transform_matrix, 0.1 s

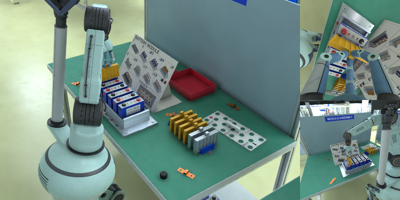R 236 374 221, 5 -1 -100, 100 -1 5, 9, tips 0 -12 144, 11 6 144, -11 6 145. Base. Camera -502 -1191 1153, 45 70 -56, 84 -54 0
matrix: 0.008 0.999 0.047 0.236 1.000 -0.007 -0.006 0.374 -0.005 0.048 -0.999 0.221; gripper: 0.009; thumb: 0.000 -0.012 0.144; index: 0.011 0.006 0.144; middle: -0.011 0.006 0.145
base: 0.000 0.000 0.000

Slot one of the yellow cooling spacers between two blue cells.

matrix: 0.008 0.995 0.098 0.233 1.000 -0.007 -0.008 0.374 -0.007 0.098 -0.995 0.201; gripper: 0.000; thumb: 0.000 -0.005 0.141; index: -0.003 0.002 0.136; middle: 0.003 0.001 0.137
